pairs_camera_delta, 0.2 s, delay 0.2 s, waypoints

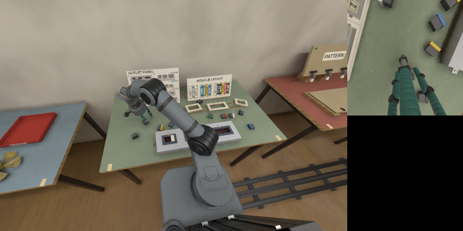R -198 25 888, 19 47 86, 94 18 -31, 53. Base. Camera 761, 0 -63 -78

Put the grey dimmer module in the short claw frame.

position x=+8 y=-11 z=-49 rotation rx=-2.4 ry=-21.0 rz=-24.4 grip=-1 | base forward=+0 left=-1 turn_left=+0.0
